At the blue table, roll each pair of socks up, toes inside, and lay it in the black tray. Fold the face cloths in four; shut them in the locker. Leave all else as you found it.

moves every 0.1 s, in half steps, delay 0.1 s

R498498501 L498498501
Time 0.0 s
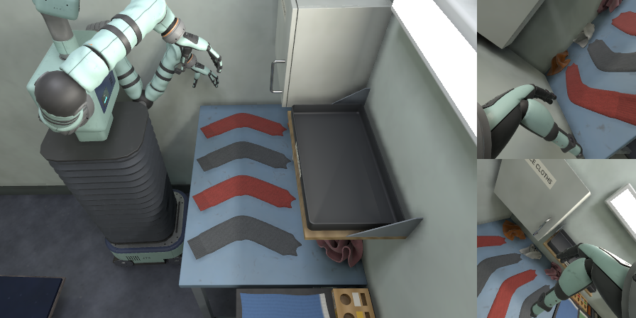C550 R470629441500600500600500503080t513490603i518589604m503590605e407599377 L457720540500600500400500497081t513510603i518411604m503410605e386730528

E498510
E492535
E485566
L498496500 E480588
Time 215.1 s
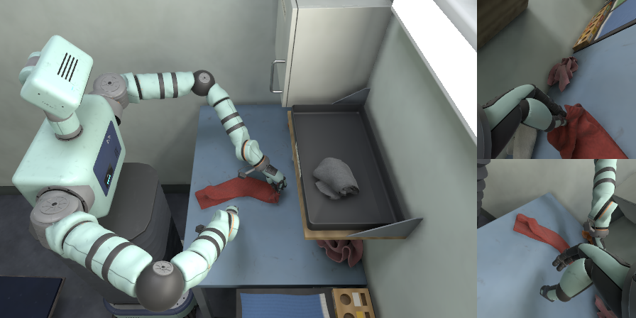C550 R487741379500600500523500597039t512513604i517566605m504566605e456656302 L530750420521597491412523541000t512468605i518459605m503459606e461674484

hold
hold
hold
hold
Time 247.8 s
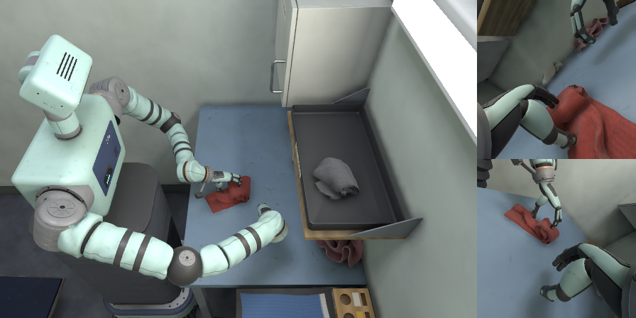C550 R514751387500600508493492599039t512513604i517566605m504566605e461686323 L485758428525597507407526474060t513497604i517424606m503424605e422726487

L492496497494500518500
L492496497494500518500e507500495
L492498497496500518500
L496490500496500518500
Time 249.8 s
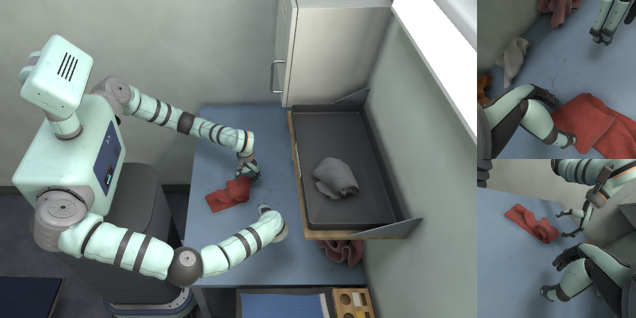C550 R514751387500600508493492599039t512513604i517566605m504566605e461686323 L499749432453588493413453487060t513497604i517424606m503424605e441717476

hold
hold
L502510498500502504500
L509522495499506510500
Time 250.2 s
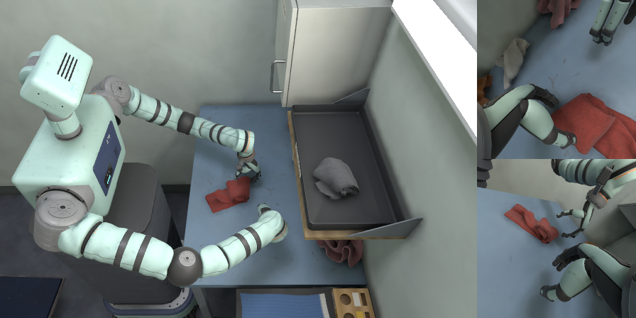C550 R514751387500600508493492599039t512513604i517566605m504566605e461686323 L499749431453588494413452488060t513497604i517424606m503424605e442716476

L511526493499506514500
L511522493499506512500
L502516496500504504500
L492510497500502496500
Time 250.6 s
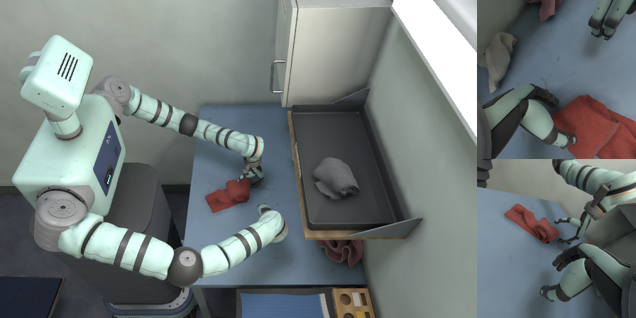C550 R514751387500600508493492599039t512513604i517566605m504566605e461686323 L502755430445583495417444493060t513497604i517424606m503424605e445715472

R496496500 L488506499501500492500
L488506499499500494500
L490508501499500494500
L492506499501500494500
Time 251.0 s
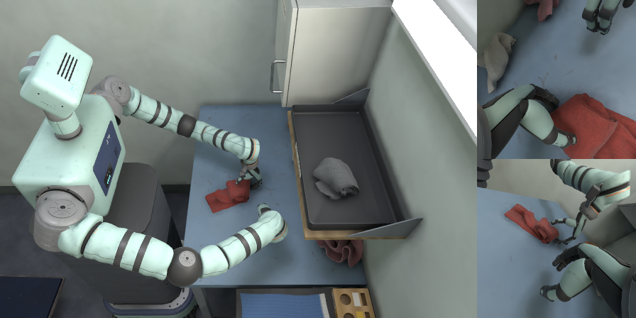C550 R514751387500600508493492599039t512513604i517566605m504566605e461686323 L500757430448585496415448493060t513497604i517424606m503424605e442717473

L494502499
hold
hold
L496498500500500498500t500496500i500501499m500503500
L494500499t500494500i500503499m500505500
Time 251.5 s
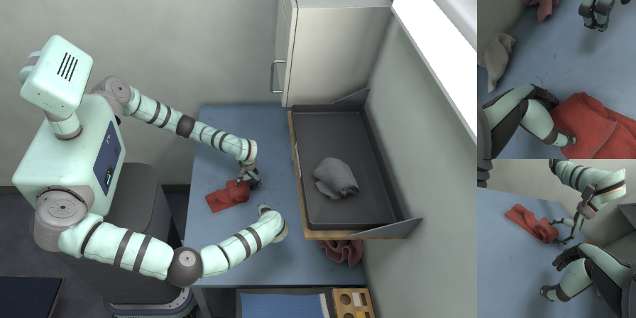C550 R514751387500600508493492599039t512513604i517566605m504566605e461686323 L499759430450586496414450493060t513497604i517424606m503424605e441718474

L494500501500500498500t500494500i500504499
L494500501t500494500i500506500m500505500
L494502499500500498500t500495500i500506500m500505500
L494502499t500495500i500506500m500505500
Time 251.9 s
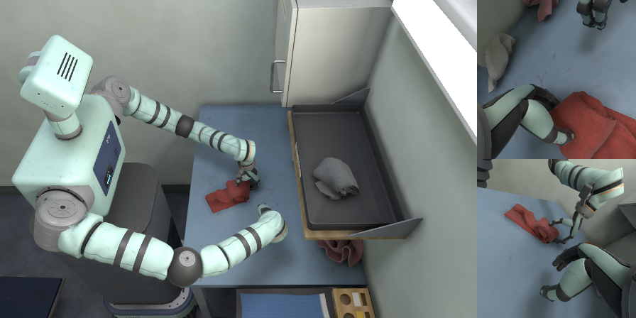C550 R514751387500600508493492599039t512513604i517566605m504566605e461686323 L499759430451587496413451493049t513491604i517428605m503429605e440719474

L494500499500500498500t500496500i500505500m500505500
L494500499t500496500i500505500m500505500
L494500501500500498500i500504500m500505500
L494500501t500496500i500504500m500504500
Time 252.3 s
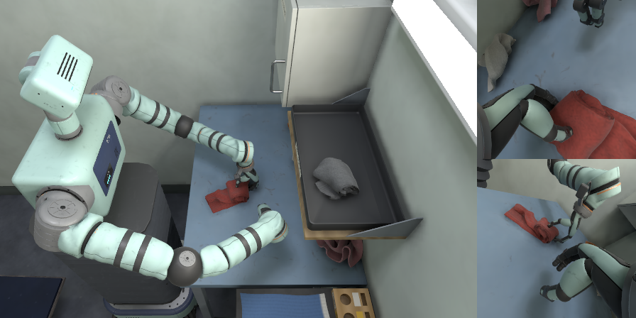C550 R514751387500600508493492599039t512513604i517566605m504566605e461686323 L498760430452588496413452493038t513486604i517435605m503435605e439720475

L496500500500500498500i500504500m500504500
L496498500t500496500i500504500m500504500
L496498500500500498500t500496500m500504500
L496498500t500496500i500504500m500504500
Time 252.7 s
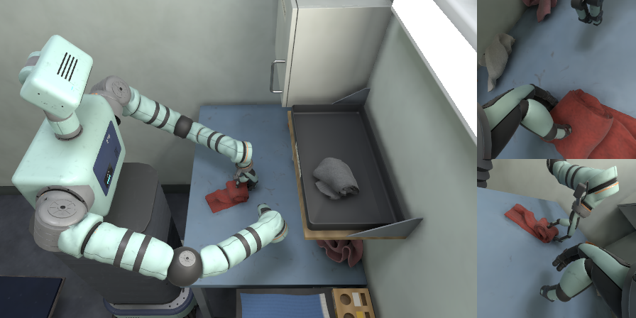C550 R514751387500600508493492599039t512513604i517566605m504566605e461686323 L497761430453588496412453493030t513482604i517440605m503440605e438720475

L496498500500500498500t500496500m500504500
L496500500t500496500i500503500m500504500
L496500500500500498500t500496500i500503500m500504500
Lt500495500i500503500m500505500
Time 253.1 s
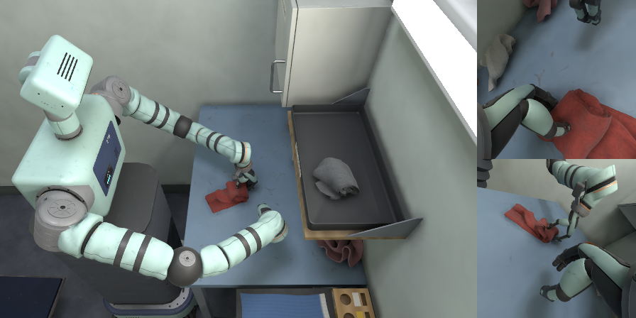C550 R514751387500600508493492599039t512513604i517566605m504566605e461686323 L497761430455589496411454493023t513479605i517443605m503444605e438721476

L496498500i500504500m500505500
L496500500500500498500t500495500m500505500
L496500500t500494500i501504500m500505500
L496498500500500498500t499493500i501504501m500505500
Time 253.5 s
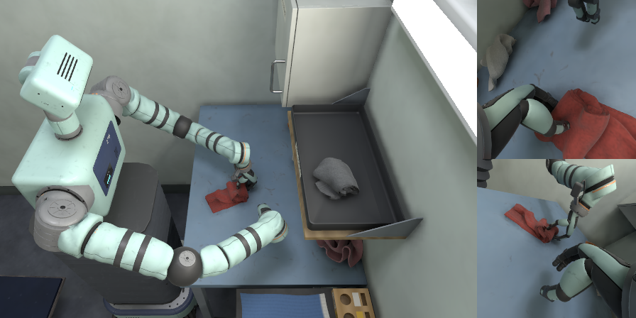C550 R514751387500600508493492599039t512513604i517566605m504566605e461686323 L497762430456590497411455493016t513476605i517446605m503449605e437721476

Lt499492499i500504500m500506499
Lt500497499i500506500m500507499
Li500508499m500507499
Lm500507499
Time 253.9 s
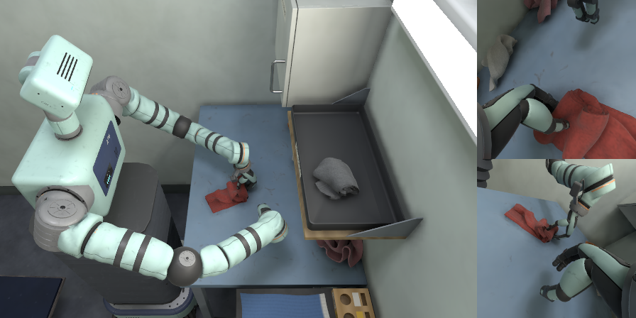C550 R514751387500600508493492599039t512513604i517566605m504566605e461686323 L496762430456590497410456492012t513475606i518449606m503452606e437721476

Li500508499m500507499
Li500507499m500507499
Li500507499
L498498500500498498500t500487497i499506498m501505497
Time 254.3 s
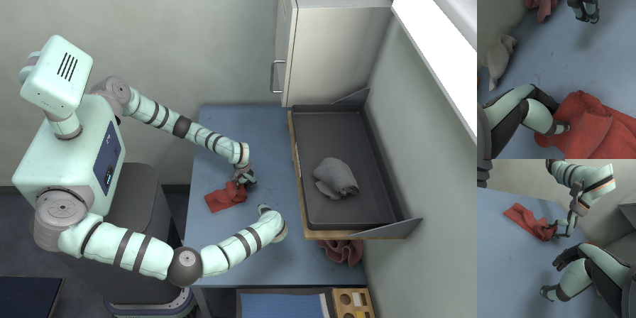C550 R514751387500600508493492599039t512513604i517566605m504566605e461686323 L496762430456590497410456492010t513479606i518455606m503457607e437721476

L500492502501496490500t502472491i498515494m502509495
L504484502502494480500t504460482i497522488m502513492
L506482503502494476500t505458478i497525485m501515490
L506482501502494476500i499524486m500515491
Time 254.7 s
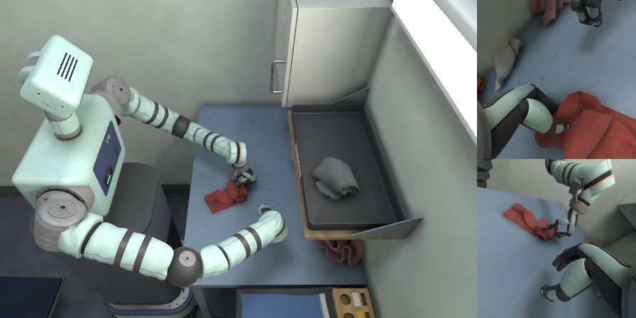C550 R514751387500600508493492599039t512513604i517566605m504566605e461686323 L497760430463593496408463490006t513477605i516458605m505459606e435722477

L506482503504494476500
L506482503504494476500
L506482501502494476500t505460479i497526485
L504482500502494476500m502516490
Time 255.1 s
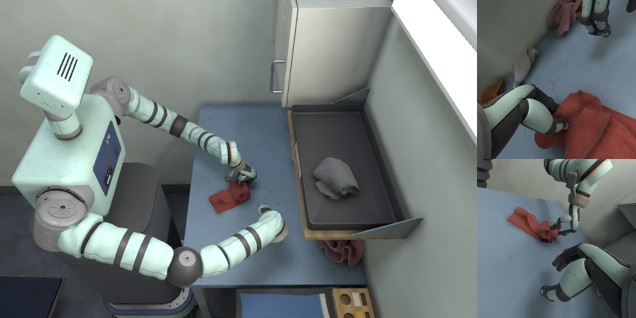C550 R514751387500600508493492599039t512513604i517566605m504566605e461686323 L500757430481598497403481484005t513475605i518457606m503459607e432723480

L502484500505492474500t505460479
L500488500507494475500
L498488500507496475500
L498490500507494475500
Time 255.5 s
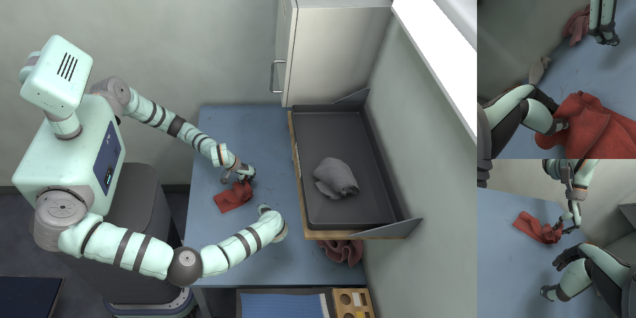C550 R514751387500600508493492599039t512513604i517566605m504566605e461686323 L501754431500600500402500480005t513475605i518457606m503458607e430725481

L498490500507494475500
L498490500507496475500
L498490502507494475500t505460479
L498488500507494473500e496500504
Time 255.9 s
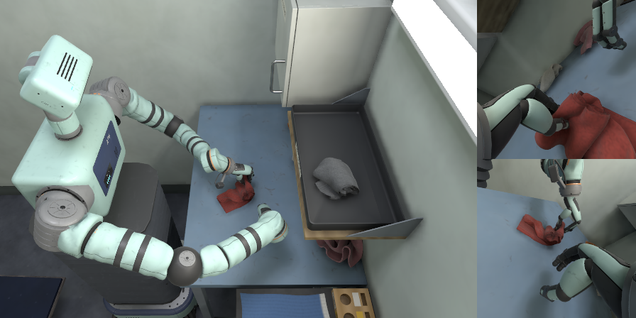C550 R514751387500600508493492599039t512513604i517566605m504566605e461686323 L502753431519598505405520476004t513475605i518457606m503458607e426726482

L498490500509496473500
L500490500507496475500
L500492500507494475500
L498492500506494477500
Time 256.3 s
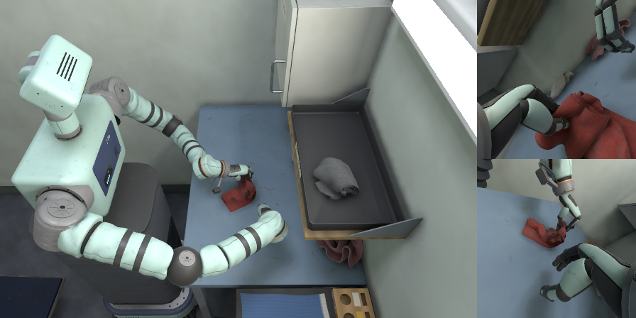C550 R514751387500600508493492599039t512513604i517566605m504566605e461686323 L503750431538592511412539474004t513474605i518457606m503458607e425727483

L498492500504498484500
L498496500
hold
hold
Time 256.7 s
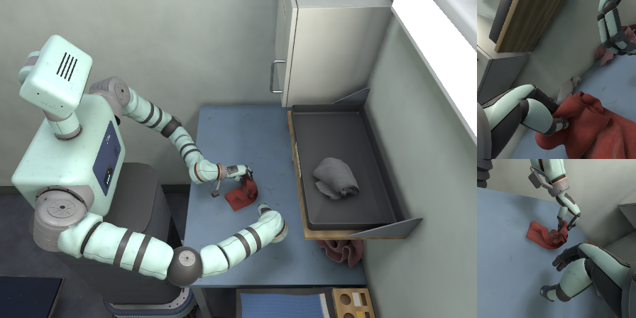C550 R514751387500600508493492599039t512513604i517566605m504566605e461686323 L503749431548587515417550474004t513474605i518457606m503458607e424728483

hold
L498496500
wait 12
L488494495503496490500
L479492492506492482500
L477492490508492481500
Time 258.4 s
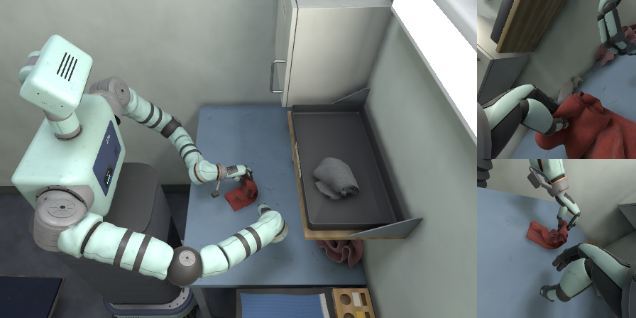C550 R514751387500600508493492599039t512513604i517566605m504566605e461686323 L502749431550585516419552473004t513474605i518457606m503458607e423728482

L477494490508494481500e493510487
L477498490505494486500e493508487
L479502490503494492500
L479504490503496494500
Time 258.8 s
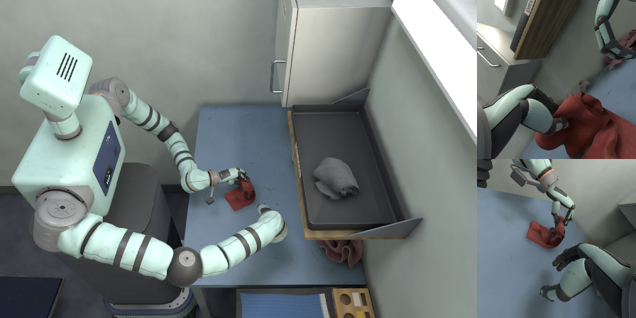C550 R514751387500600508493492599039t512513604i517566605m504566605e461686323 L498748429559577523428563472004t513474605i518457606m503458607e420731479

L477504490502496496500
L479504490500494496500
L479506490500496496500
L481510492502496496500
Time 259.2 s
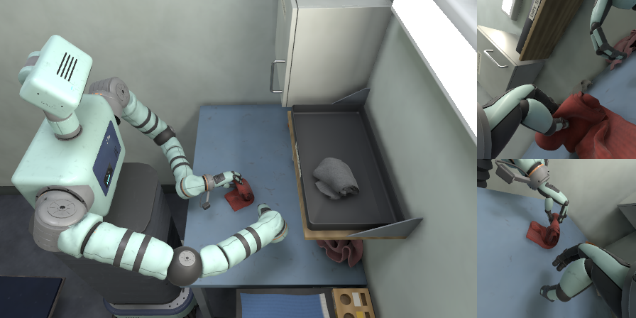C550 R514751387500600508493492599039t512513604i517566605m504566605e461686323 L494750427561575526431566470004t513474605i518457606m503458607e417733475

L485512492
L487512493
L486512495
L485512492500498500500
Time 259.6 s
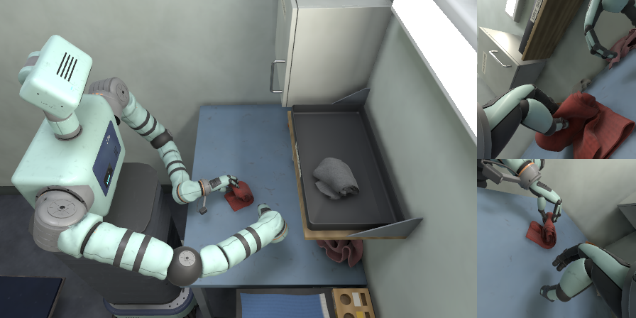C550 R514751387500600508493492599039t512513604i517566605m504566605e461686323 L490753425561574528433567470004t513474605i518457606m503458607e414735473

L487512493
L492506495
L496500500
hold
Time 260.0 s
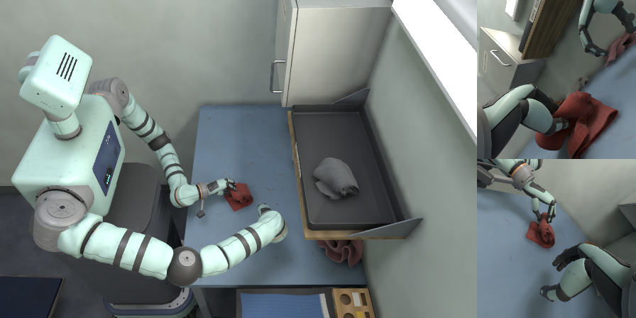C550 R514751387500600508493492599039t512513604i517566605m504566605e461686323 L488755423561574528433567469004t513474605i518457606m503458607e412736471

hold
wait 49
L496498500495500506500t505461480i497526485m502516490
L494500497493500511500t503473489i499514493m501506495
L494500497495500514500t501498499i500489501m500484501e502500498
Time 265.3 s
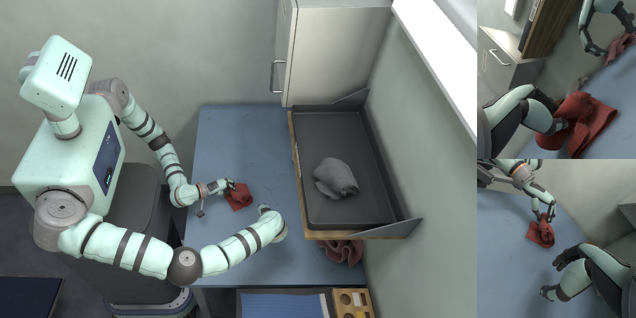C550 R514751387500600508493492599039t512513604i517566605m504566605e461686323 L488756423560576527431566468004t513474605i518457606m503458607e412736471

L494498497495500514500t500518500i501475500m500471500
L494498499495500514500t501522500i502475500m500476499
L492500499495500512500t500524499i502476497m500485497
L494500497495500512500t500510499i500489498m500492498
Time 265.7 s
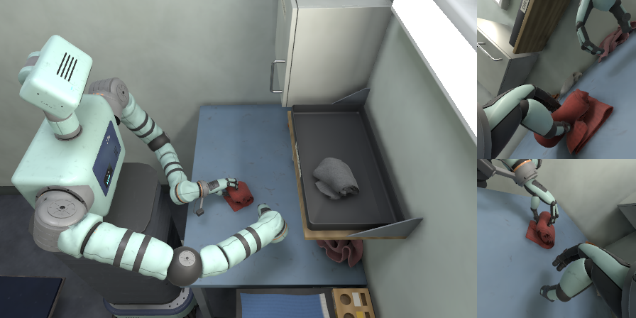C550 R514751387500600508493492599039t512513604i517566605m504566605e461686323 L487756423551583524425556466036t513485605i517437607m503435607e411736471

L494498497493498513500t500502499i500497499m500496499
L494498497493500513500t500498500
L494500497495500514500
L492500497495500514500
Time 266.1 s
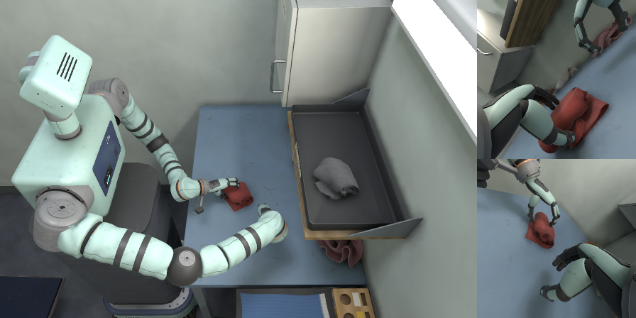C550 R514751387500600508493492599039t512513604i517566605m504566605e461686323 L485757422543588520420547463054t513494604i518427605m503428605e410737470

L492496499492500515500
L492496497492500515500e501500494
L492496497492500515500e503500492
L492496497492500517500
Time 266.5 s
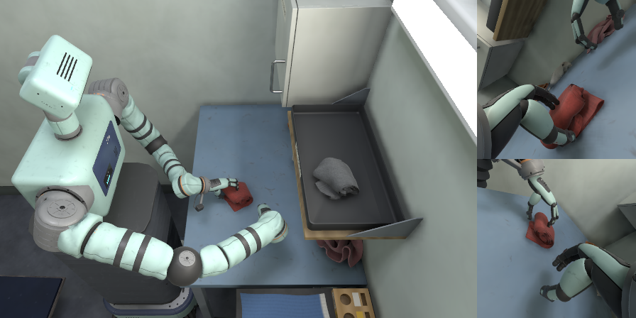C550 R514751387500600508493492599039t512513604i517566605m504566605e461686323 L484757421532593515415536461053t513493604i518428605m503428605e409737468

L492498497492500517500
L492496497492500515500
L492496497492500515500
L492498499492500515500
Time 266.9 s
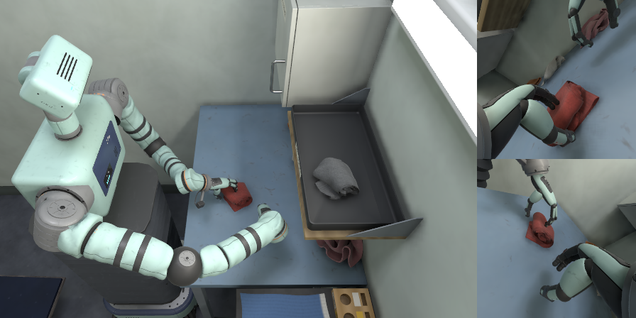C550 R514751387500600508493492599039t512513604i517566605m504566605e461686323 L482757420520598509411522459053t513493604i518428605m503428605e408738465

L494496499492500515500
L500482502494502516500
L506470505494506516500
L508464505495508514500e518496484
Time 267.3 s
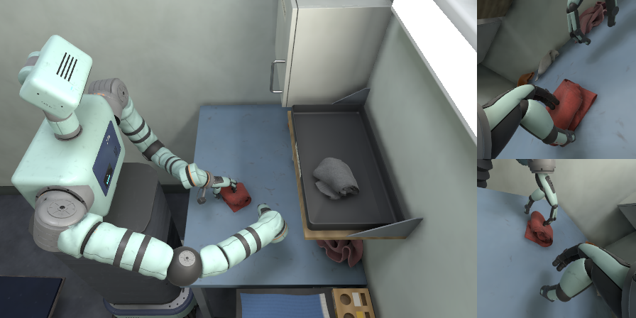C550 R514751387500600508493492599039t512513604i517566605m504566605e461686323 L481756420508600504409508459053t513493604i518428605m503428605e407739461

L508464505495508514500e520494480
L510464505495506514500e519494474
L508464505495506512500
L504478502497504508500
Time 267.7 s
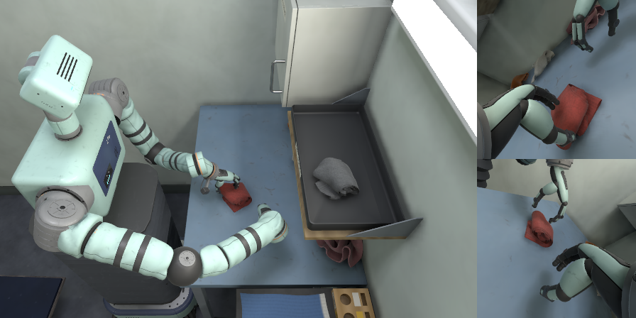C550 R514751387500600508493492599039t512513604i517566605m504566605e461686323 L483749421497600499407497464053t513493604i518428605m503428605e411738456

hold
hold
hold
R493490507498510500500t500494501i500505501m500506500 L506490525500508498500t500494500i500506500m500505500e511498531
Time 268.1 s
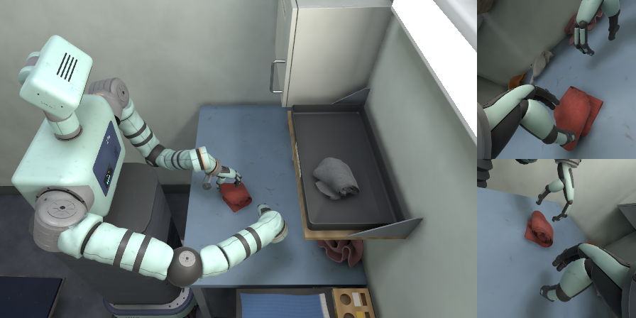C550 R514751387500600508493492599039t512513604i517566605m504566605e461686323 L483746421493600498406493466053t513493604i518428605m503428605e412737453

R489484513498520500500t500488501i500511501m500511500e504476482 L515484548500514496500e525492571
R486482517498522502500t500483500i500516500m500516500 L519482556500516496500i500506500m500505500e533482594
R488480517496522502500t500482499i500516499m500518500 L517482556500518498500t500497500i500502500m500501500e529478589
R488482517496522500500t501486498i500512499m500514500 L517480556500518498500t501486498i500509499m500505499e519480574
